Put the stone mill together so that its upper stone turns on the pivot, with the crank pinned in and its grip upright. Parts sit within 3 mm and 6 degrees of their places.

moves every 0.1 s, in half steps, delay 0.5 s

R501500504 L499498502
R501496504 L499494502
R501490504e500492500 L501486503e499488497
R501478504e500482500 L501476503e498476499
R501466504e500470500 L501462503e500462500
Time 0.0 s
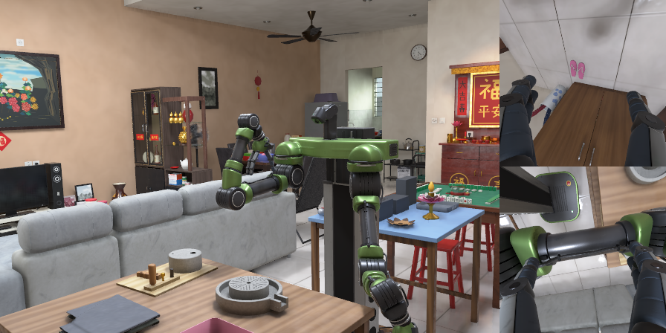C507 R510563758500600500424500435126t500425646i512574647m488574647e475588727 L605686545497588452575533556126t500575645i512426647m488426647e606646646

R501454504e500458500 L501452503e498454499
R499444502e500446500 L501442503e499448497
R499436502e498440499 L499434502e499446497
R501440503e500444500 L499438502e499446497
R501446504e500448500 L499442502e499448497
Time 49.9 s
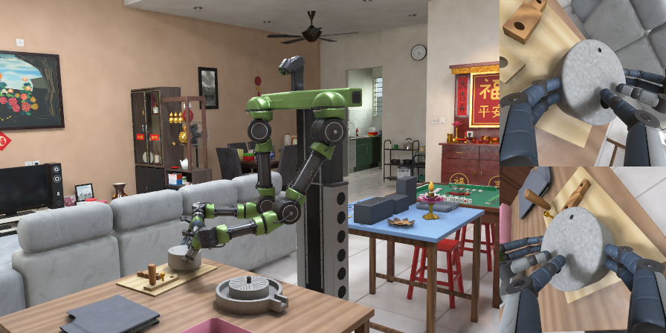C507 R421648755468568434455551573056t500466646i512538647m488540647e517613806 L425649729447567551516449584057t500534646i512461647m488460647e535600708

R512466470489484503500 L507462530509504505500
R515454467489480501500 L511452525509500505500
R520442458491478501500 L518440516508496507500
R525434449491476501500 L525430508508494507500
R531432439491472501500 L534426501508492507500
R538432430489470501500 L540426492508490507500
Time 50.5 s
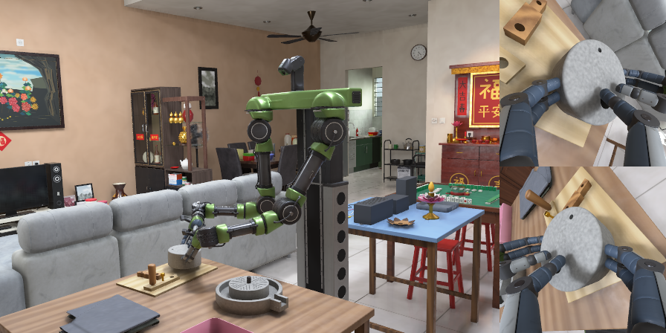C507 R421646755469567433454551572055t500466646i512538647m488539647e517613806 L426647729446567551515448584056t500534646i512461647m488460647e536601709

R545436422489470501500 L545432483506488506500
R551442416489470501500 L549440478506488506500
R557452411489468501500 L551448473508488507500
R558458408489468501500 L554454469508488507500
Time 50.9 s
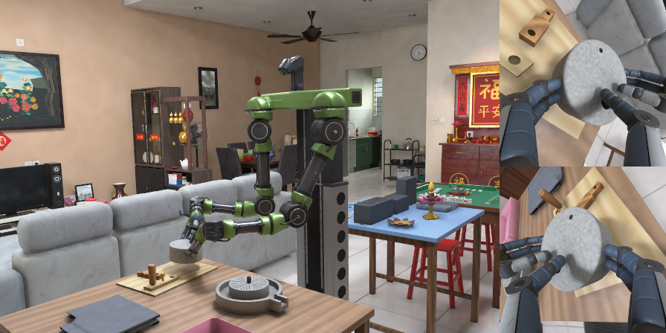C507 R423638751475568431448551568055t500466646i512537646m488539647e514613806 L430639725442567546507448585055t500534646i512463647m488461647e545605710

R560464406489468501500 L553458467508488507500
R563466405490470499500 L553462467506488508500
R565470406490470499500 L552468464506488508500
R565474406490468499500 L552472464506486508500
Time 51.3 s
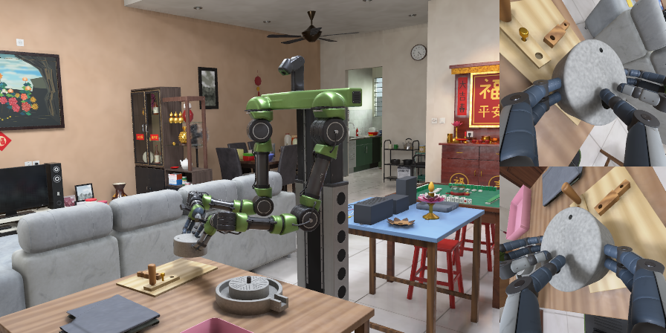C507 R429630741485568428439551561055t500466646i512537646m488539647e512613806 L439630717436567538496449586055t500534646i512463647m488461647e557610712

R567476404490468499500 L552474464506486508500
R567478404490468499500 L550476462506486508500
R569482405491470497500 L550478462506488508500
R569484405491470497500 L549480461506488508500
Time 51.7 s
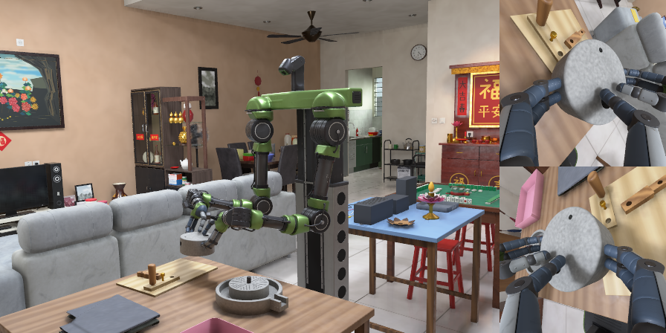C507 R436626729494568426432551552055t500466646i512537646m488539647e509613805 L450626706432567529486449585055t500534646i512463647m488461647e567612714

R569486405491470497500 L549482461506488508500
R571484406491468497500 L547484461505486510500
R571486406491468497500 L545486460503486509500
R574488404491468497500 L544488458503486509500
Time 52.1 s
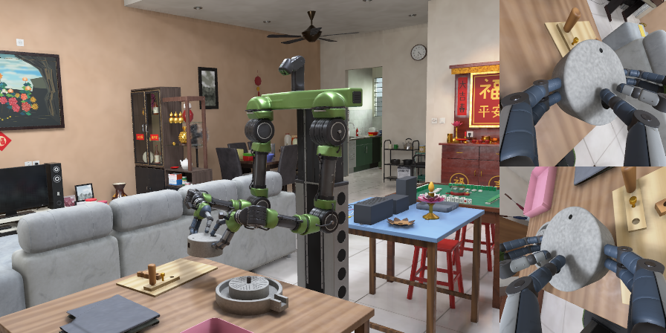C507 R444624716504567426425551543055t500466646i512537646m488539647e505613803 L461625695429567520474449582055t500534646i512463647m488461647e576613717

R574490404491470497500 L544488458503488509500
R575490407491470495500 L544488458503488509500
R575490407491470495500 L541490459503486509500
R577490407493468496500 L541490459503486509500
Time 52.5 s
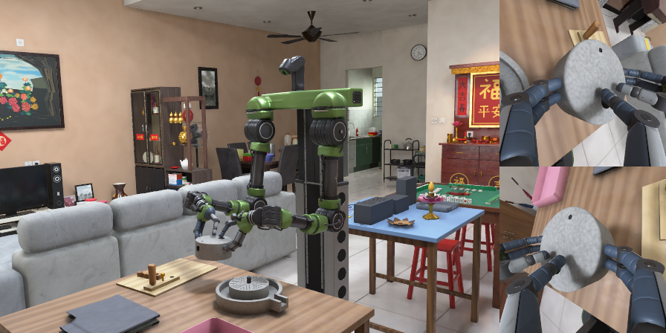C507 R452624702514567427421551533055t500466646i512537646m488539647e500613798 L472624684427567511464448578055t500534646i512463647m488461647e582613722

R577492407493468496500 L540492456503486509500
R579492408491468495500 L538492456501486509500
R580494411491470495500 L538494456501486509500
R580494411491470495500 L536494455501488509500
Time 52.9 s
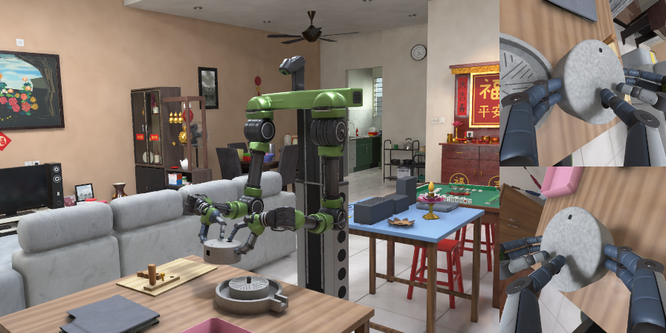C507 R461624689523567430417551522055t500466646i512537646m488539647e495611791 L482625673426567501455448573055t500534646i512463647m488461647e585613726

R579494414494470494500 L533494458501488511500
R576494422494472494500 L527494463501490511500
R571494433494474494500 L518494470501492511500
R564492445492478493500 L511492478499496508500
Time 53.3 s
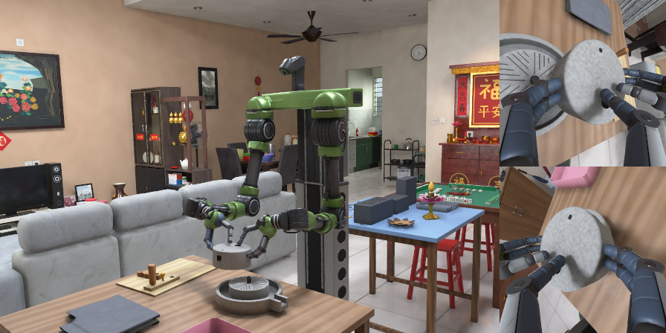C507 R469625675532567433415551511055t500466646i512537646m488539647e491608781 L493626662427567491445449566055t500534646i512463647m488461647e586613730

R556490459492482493500 L501490490499498508500
R547488471494484494500 L492488497
hold
hold
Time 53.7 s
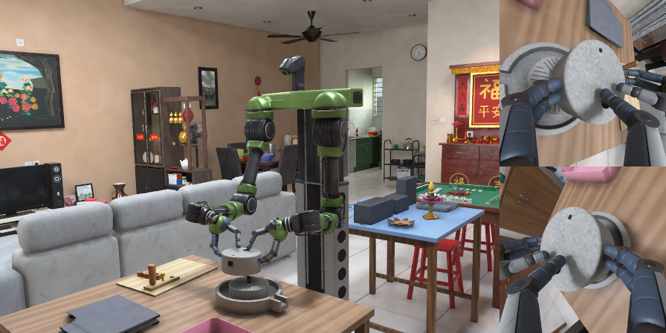C507 R477627663539568438414551502055t500466646i512537646m488539647e487603770 L502627653428567483438448559055t500534646i512463647m488461647e586613731

R534488492
hold
hold
R537488491494490492500 L479488512503508509500
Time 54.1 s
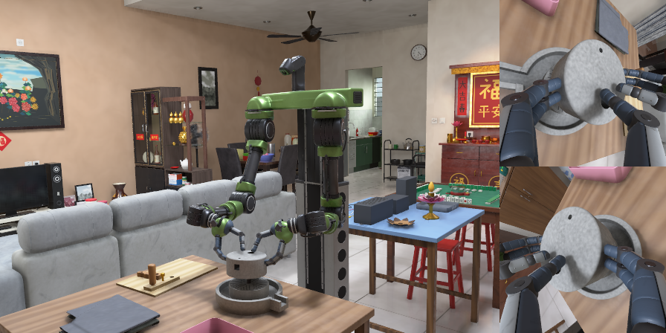C507 R480627658542568439414551497055t500466646i512537646m488539647e486601766 L505628649429567480435449557055t500534646i512463647m488461647e585613731

R537490489497490489500 L480490510506508508500
R540494488502490488500 L482496509506508506500
R540500488502492488500 L480500508506508506500
R537504489 L480504510506508506500
R536506493 L477504511
R536504493494490492500 L477502513
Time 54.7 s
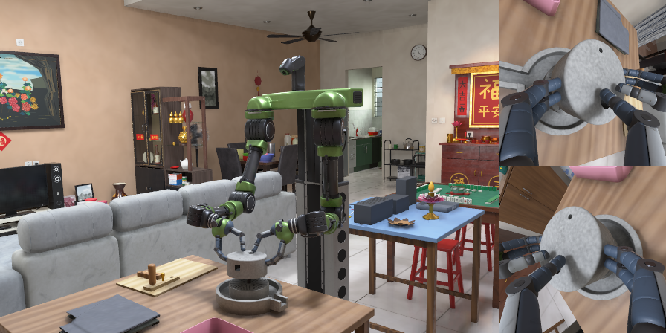C507 R480628658543568440414552498055t500466646i512537646m488539647e486601765 L505628649429568481435448555055t500534646i512463647m488461647e585613731

R535500495 L477498513
hold
hold
hold
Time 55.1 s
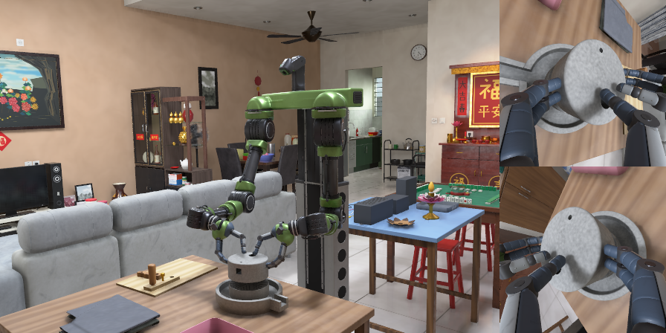C507 R481630657544569442416553500055t500466646i512537646m488539647e486600764 L506631648431570483434447553055t500534646i512463647m488461647e584613730

R534490494 L476490515
R534494494 L476494515
R534502494 L476502515
R534510494494490492500 L476508515
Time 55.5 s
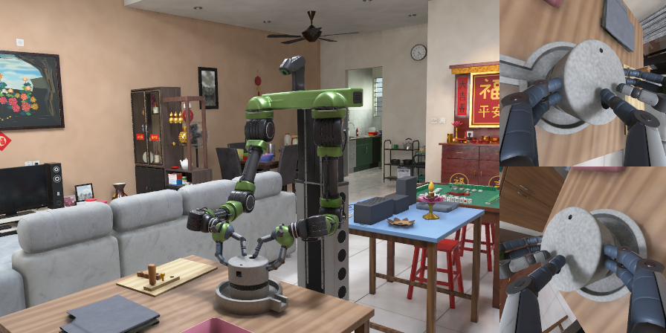C507 R481632657544569443416554500055t500466646i512537646m488539647e486600764 L506632648431570483434447553055t500534646i512463647m488461647e584613730

R532514494 L479512514501508509500
R532514494495492490500 L479512512
R532508494494492492500 L479508512
R531504495 L477502511
hold
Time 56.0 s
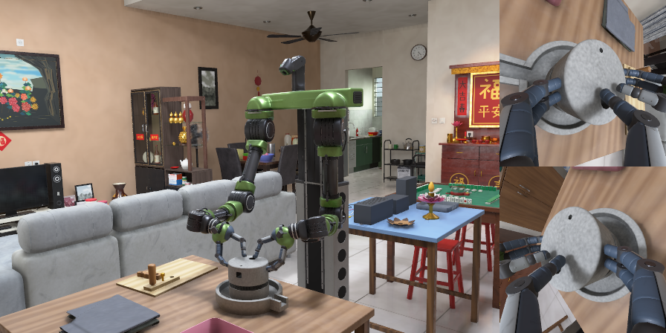C507 R481634657544569443416554500055t500466646i512537646m488539647e486600764 L506634648431570483434447553055t500534646i512463647m488461647e584613730

L475500513
hold
R536498493i500462487
Rm500461488 L474496515i500538487
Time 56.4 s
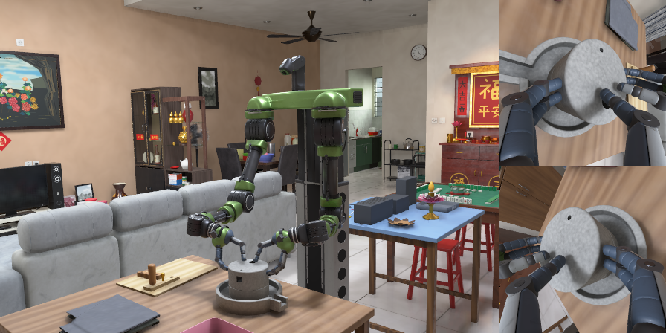C507 R480637657544569442416554500052t500466646i512535646m488536646e485599763 L506637648431570483434448554053t500534646i512465646m488464646e584613730

R536498493i500463488 Lt500504500i500534489m500536489
R532498492497492491500 L477496511i500534490m500535489
R526498492496492492500 L483496507502506507500i500533490
R513494494497494495500i500464489m500463489 L492494499i500532491m500535490
R502488494497496497500i500466489 L503490492501504504500m500534490
R493470496498498499500i500469490 L510474489501502504500i500529492m500532491
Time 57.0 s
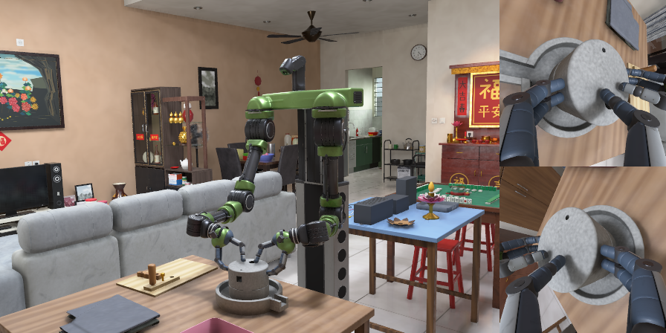C507 R480638657544569442415553500050t500466646i512532645m488534646e485599763 L507638648431571483433448554051t500534646i512467646m488466646e584613730

R488452498i500473491m500471490 L515454488497502503500i500525492m500528491
R491440503496498499500i500480492m500477491 L510440495489504501500i500518494m500521493
R496440507494498498500i500487495m500484494 L502434501480508498500i500509497m500513495
R494452511494500500500i500515505m500490496 L491442501465514493500i500486504m500506498
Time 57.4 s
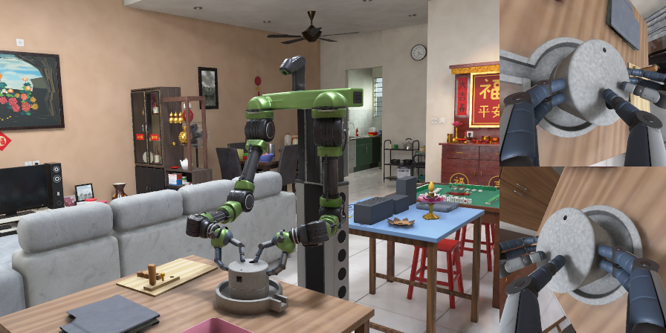C507 R478638657543570443415553500044t500466646i512527646m488528646e484599762 L507638647432571483433448554051t500537645i512470646m488469646e584613729

R491468516494502500500i500526508m500518506 L487454502449518487500i500474506m500481505
R488484517491504501500i500526506m500527508 L479468499437524486500i500475505m500473507
R487492519491504501500i500517503m500525506 L477476501430528483500i500484502m500476505
R487496521491504501500m500515503 L474482502428534482500i500492501m500486502
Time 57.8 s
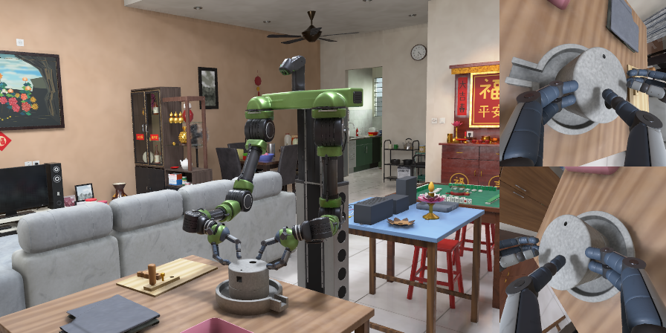C507 R476631657543570442415552500023t500466646i512503639m488509641e483598762 L510631645432571481433451556030t500538645i512492640m488489641e583613727

R486496523491504501500m500507501 L474486502428536482500
R488498523491504503500 L473490499430540483500
R487498521491504503500 L472492497432542482500
R487500521491504503500 L472492497432544482500
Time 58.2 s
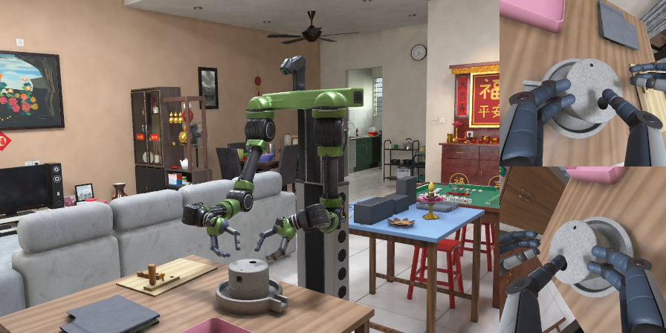C507 R474626659541568439414552499042t500466646i512527646m488522645e484600765 L507624644434568468438476575050t500538645i512468646m488473646e584613727

R487498519491504503500 L472492497435546481500
R489500520491502503500 L472494497437550481500
R489500522491502503500 L472496497439552480500
R487498521491504503500 L472496497441554481500
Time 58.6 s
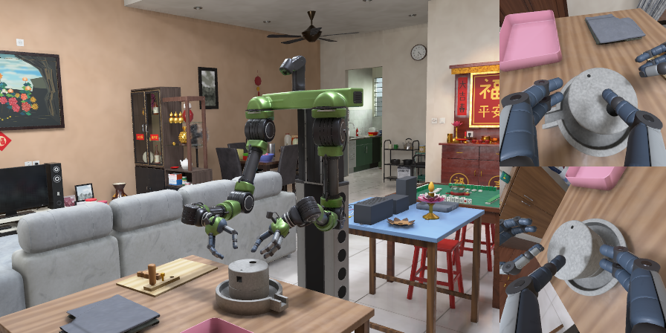C507 R472626662539565434414550498049t500466646i512533647m488532647e485602769 L502622643432558455456518588057t500538645i512463647m488464647e584613726

R487498521491504501500 L472496495444554479500
R489498522491504503500 L472496495444556479500
R487498521491504503500 L472496495446558478500
R487500521491504503500 L472496495449560477500
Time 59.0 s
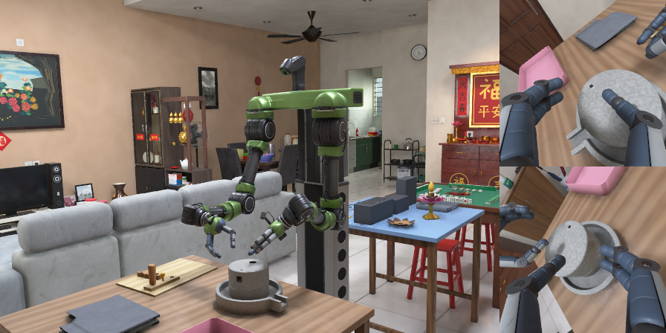C507 R470626665537562430413549497050t500466646i512533647m488533647e486604773 L497621642425548454485555582057t500538645i512463647m488464647e583613723

R487500519491504503500 L472496495451562475500
R489500520491504503500 L473498493452564474500
R489500520491504503500 L470498494454564474500
R489498522491504503500 L470498494456564473500
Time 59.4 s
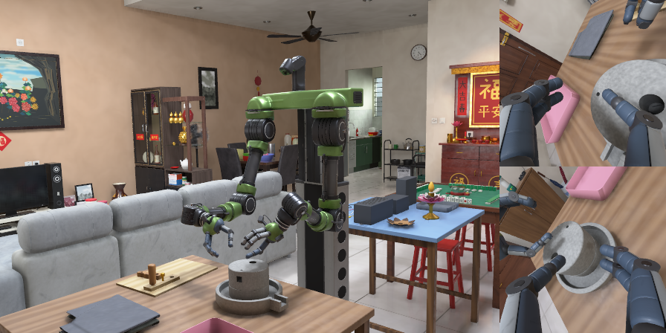C507 R467626668534558426412547497050t500466646i512533647m488533647e487606777 L492620641417543465518580557057t500538645i512463647m488464647e579613717

R487498521491504503500 L470498494459564472500
R487498521491504503500 L470498494460566468500
R487500521491504503500 L468500494463566467500
R489498522491502503500 L468500494463566465500
